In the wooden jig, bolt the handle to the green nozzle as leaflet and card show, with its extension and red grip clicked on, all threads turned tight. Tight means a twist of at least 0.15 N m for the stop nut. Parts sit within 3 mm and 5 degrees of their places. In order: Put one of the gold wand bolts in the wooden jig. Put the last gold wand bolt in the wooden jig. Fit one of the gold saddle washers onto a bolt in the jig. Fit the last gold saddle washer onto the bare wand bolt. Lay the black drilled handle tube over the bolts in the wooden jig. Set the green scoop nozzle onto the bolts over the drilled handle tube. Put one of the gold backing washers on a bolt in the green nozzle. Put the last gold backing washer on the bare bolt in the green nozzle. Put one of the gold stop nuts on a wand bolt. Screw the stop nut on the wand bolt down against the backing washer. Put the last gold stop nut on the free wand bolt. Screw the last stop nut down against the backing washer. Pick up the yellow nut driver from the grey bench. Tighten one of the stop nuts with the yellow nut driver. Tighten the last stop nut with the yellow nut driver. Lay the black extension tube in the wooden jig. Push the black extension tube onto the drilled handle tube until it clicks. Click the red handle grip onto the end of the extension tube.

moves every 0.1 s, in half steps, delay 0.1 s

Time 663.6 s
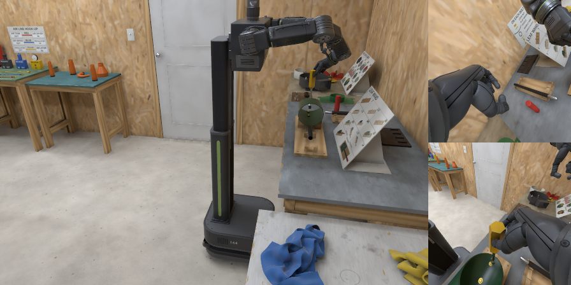C526 R630607682446584500500500600011t511526603i512561604m505538553r491536547l482535543e610539609 L664585734515598485429521568008t515475590i515446592m505464562r492466555l482467550e578550795

R496498500500478500500
R496498498500488500500
hold
hold
hold
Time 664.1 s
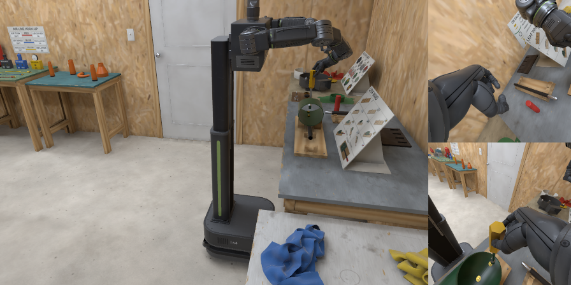C526 R630607682447585493487500599011t511526603i512561604m505538553r491536547l482535543e611544612 L664585734515598485429521568008t515475590i515446592m505464562r492466555l482467550e578550795

R496502498e502514500
R496508498e502520498
R494512496e502524494
R494512496e502522496
R494508496
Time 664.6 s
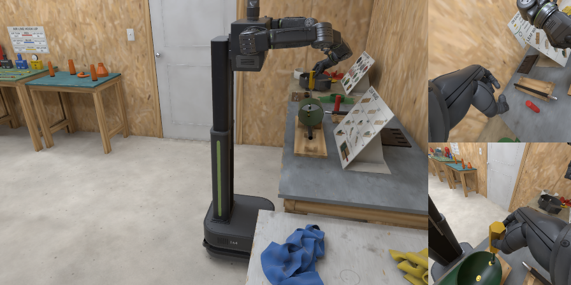C526 R630608682447585493487500599011t511526603i512561604m505538553r491536547l482535543e611546611 L664585734515598485429521568008t515475590i515446592m505464562r492466555l482467550e578550795

R494504498500500498500
hold
hold
R498498498
hold
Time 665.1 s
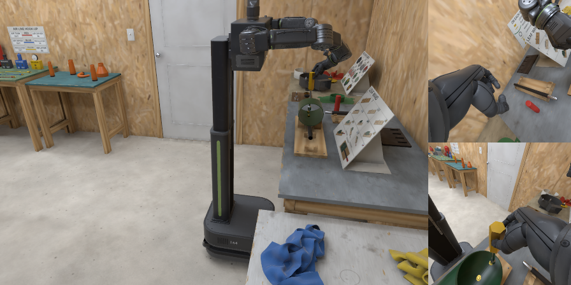C526 R630609682448585493487500599011t511526603i512561604m505538553r491536547l482535543e611547610 L664585734515598485429521568008t515475590i515446592m505464562r492466555l482467550e578549795

hold
hold
R496498498
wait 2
Rt507535481i510454473
hold
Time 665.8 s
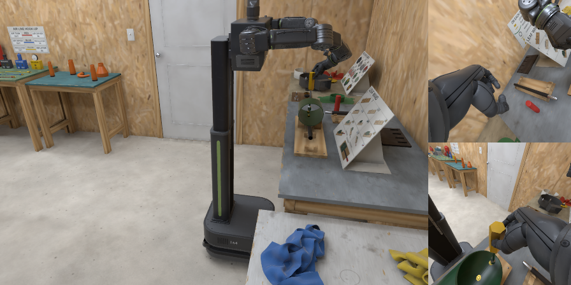C526 R630609682448585493487500599011t511526603i512561604m505538553r491536547l482535543e611547610 L664585734515598485429521568008t515475590i515446592m505464562r492466555l482467550e578549795

hold
hold
hold
hold
hold
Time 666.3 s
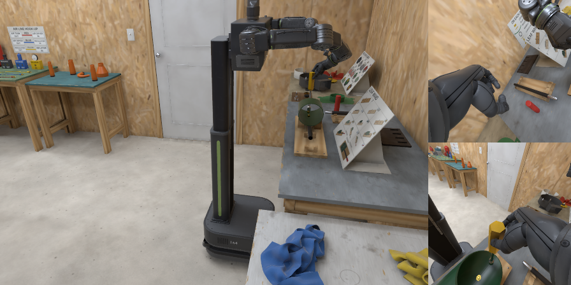C526 R630609682448585493487500599011t513525604i512561604m505538553r491536547l482535543e611547610 L664585734515598485429521568008t515475590i515446592m505464562r492466555l482467550e578549795

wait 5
Rt504536480
hold
R496500498
R496502498502498500500
R496504496e502520500
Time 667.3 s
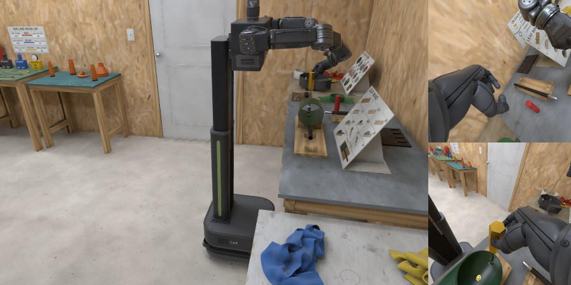C526 R630609682448585493487500599011t512526604i512561604m505538553r491536547l482535543e611547610 L664585734515598485429521568008t515475590i515446592m505464562r492466555l482467550e578549795

R496506496e502526498
R498506496e502526498
R498506496e500518498
R498506498e498518500
R496506498e500520500
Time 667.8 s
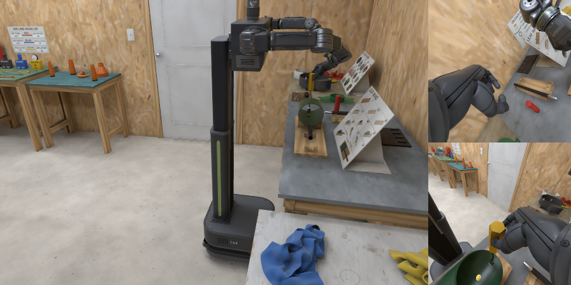C526 R630611681448585493486500599011t512526604i512561604m505538553r491536547l482535543e611551609 L664585734515598485429521568008t515475590i515446592m505464562r492466555l482467550e578550795

R496508498e500522500
R496510498e500520502
R498498498e500500504
hold
R496498498
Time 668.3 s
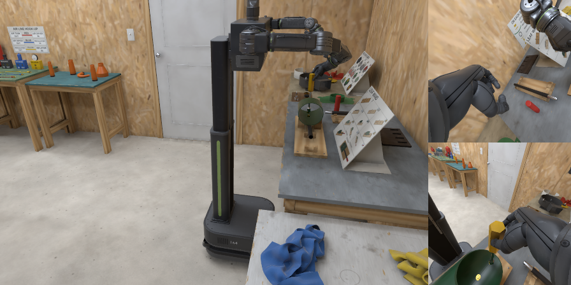C526 R630612681448585493486500599011t513526604i512561604m505538553r491536547l482535543e611554609 L663585734515598485429521568008t515475590i515446592m505464562r492466555l482467550e578550795

hold
hold
hold
R494498498
R492498500498502500500e500506500
R492496500e500510498
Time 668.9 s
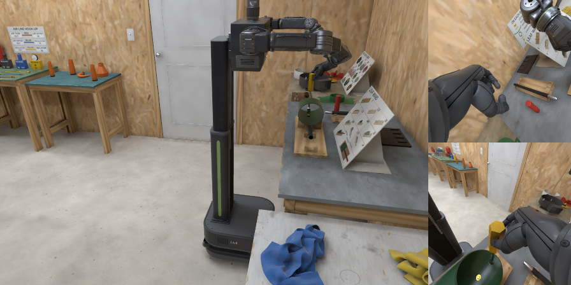C526 R630611681448585493486500599011t513526604i512561604m505538553r491536547l482535543e611553609 L663585734515598485429521568008t515475590i515446592m505464562r492466555l482467550e578550795

R494494500e500512498
R496494498
hold
hold
hold
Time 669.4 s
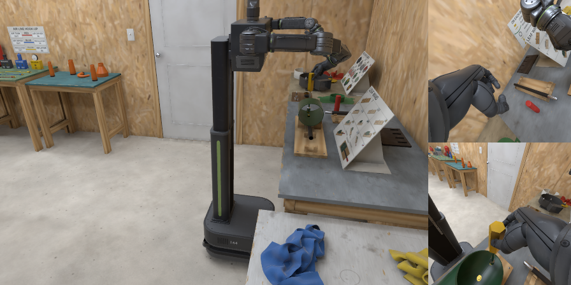C526 R629611682448585493487501599011t512526604i512561604m505538553r491536547l482535543e611554608 L664585734515598485429521568008t515475590i515446592m505464562r492466555l482467550e578550795

hold
R498498498
R500498496
hold
R500500496
R498502498
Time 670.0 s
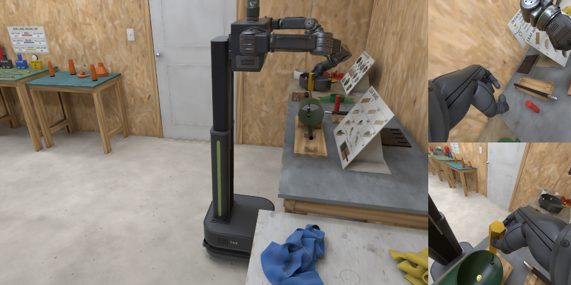C526 R630611681447585493487500599011t512526604i512561604m505538553r491536547l482535543e611554608 L664585734515598485429521568008t515475590i515446592m505464562r492466555l482467550e578550795

R496504498
R496504498
R496504498500498498500
R498498498500500500500
R498496498500500500500
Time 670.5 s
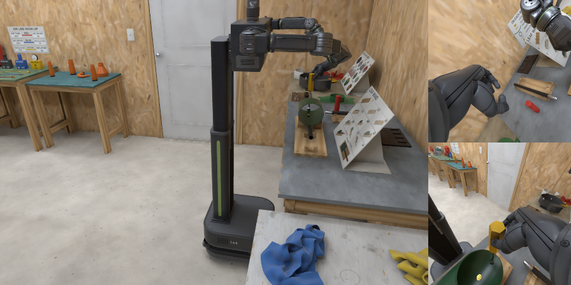C526 R630611681448585493487500599011t512526604i512561604m505538553r491536547l482535543e611555608 L663585734515598485429521568008t515475590i515446592m505464562r492466555l482467550e578550795

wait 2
R496498498
hold
R496498498500502500500
R496500498500510498500
R496500496502518498500
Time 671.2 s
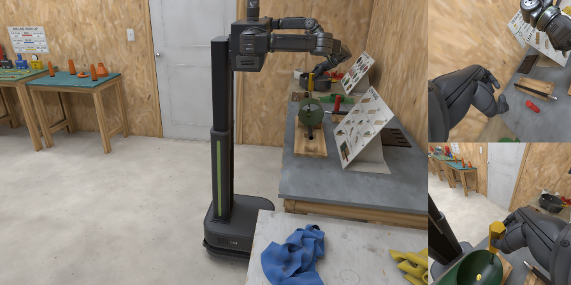C526 R630611681448585493487501599011t512526604i512561604m505538553r491536547l482535543e611554608 L664585734515598485429521568008t515475590i515446592m505464562r492466555l482467550e578550795

R496500496502522500500
R496498496500524500500
R498498496500524500500
R498500498500526500500
R498500496500526500500
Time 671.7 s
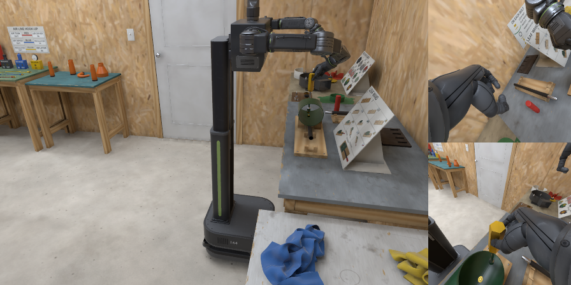C526 R629611681447585501502500600011t512526604i512561604m505538553r491536547l482535543e610553602 L664585733515598485429521568008t515475590i515446592m505464562r492466555l482467550e578550795

R496500496500526500500
R496498496502524500500
R496500496502524500500
R496498496502524500500
R496498498500526500500
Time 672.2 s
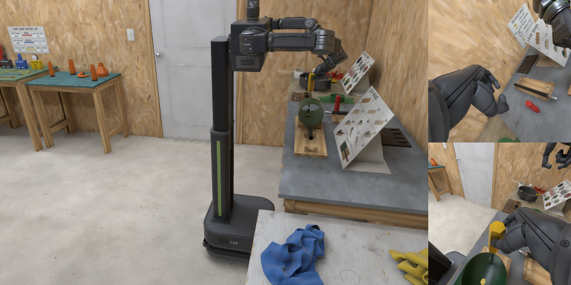C526 R630611681448585511521500598011t512526604i512561604m505538553r491536547l482535543e608551596 L664585734515598485429521568008t515475590i515446592m505464562r492466555l482467550e578550795

R496498498500526500500
R496500498500524500500
R496500496500518500500
R498498498500498500500
hold
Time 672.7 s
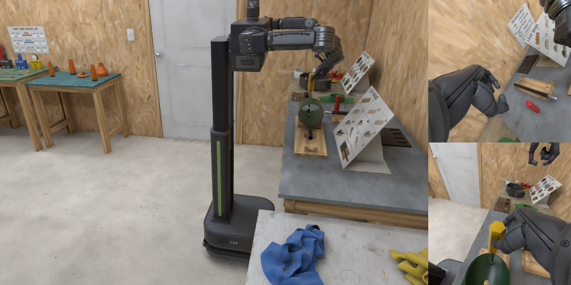C526 R630612681451585520538500593011t511526603i512561604m505538553r491536547l482535543e607547592 L663585734515598485429521568008t515475590i515446592m505464562r492466555l482467550e578550795

hold
hold
hold
hold
R496498498500506500500
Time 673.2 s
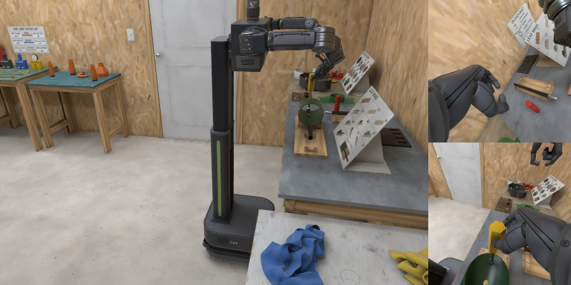C526 R630611681450585518534501594011t511526603i512561604m505538553r491536547l482535543e607548593 L664585734515598485429521568008t515475590i515446592m505464562r492466555l482467550e578550795

R496500498500510500500
R496500498502514500500
R496500498502514498500
R496500496500516498500
R498500496500516500500
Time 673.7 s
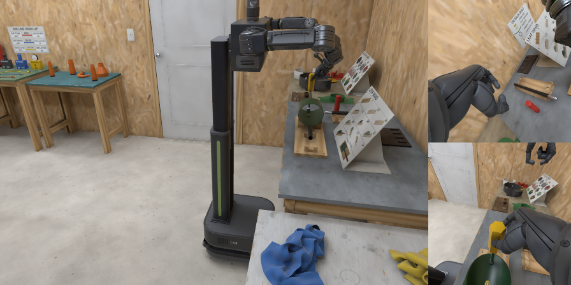C526 R629611681452585522541500591011t510526603i513561604m505538553r491536547l482535543e607546592 L664585734515598485429521568008t515475590i515446592m505464562r492466555l482467550e578550795

R498500498500516500500
R496500498502516500500
R496500498502516500500
R496500498502516500500t510535481
R496500498502514500500
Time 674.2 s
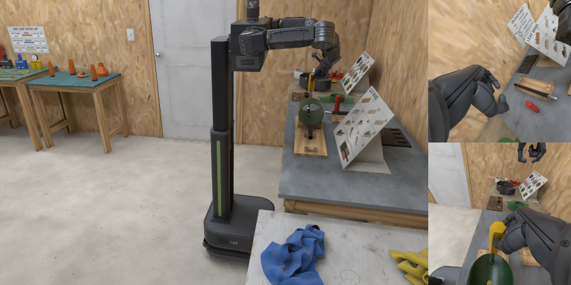C526 R629611681454585527551501586010t508527603i513561605m505538553r491536547l482535543e606543591 L664585734515598485429521568008t515475590i515446592m505464562r492466555l482467550e578550795

R498500498500512498500
hold
R498500500502506498500
R496500498502506500500t512534481
R496500498502508500500
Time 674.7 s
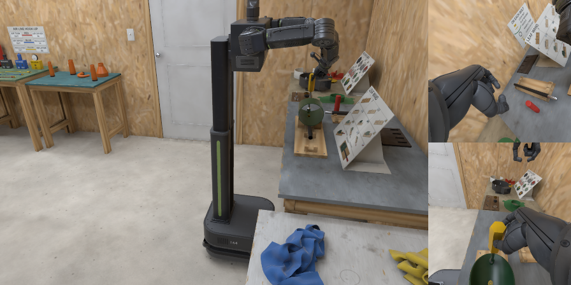C526 R629611681456585529556501583010t508527603i514562605m505538553r491536547l482535543e606540591 L663585734515598485429521568008t515475590i515446592m505464562r492466555l482467550e578550795

hold
hold
Rt514534481
hold
hold
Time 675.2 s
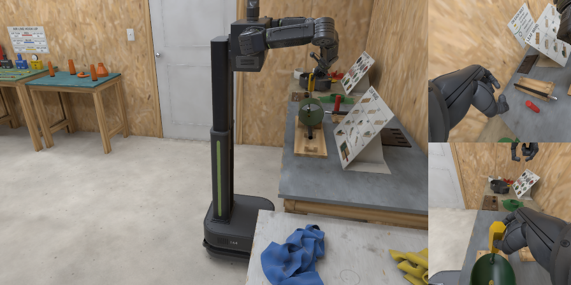C526 R629611681457585530558501581010t508527603i514562605m505538553r491536547l482535543e605539590 L663585734515598485429521568008t515475590i515446592m505464562r492466555l482467550e578550795

R498498498500498500500
R498498498502496500500
R498498498502492498500
R498498498502492498500
R498496498502492498500
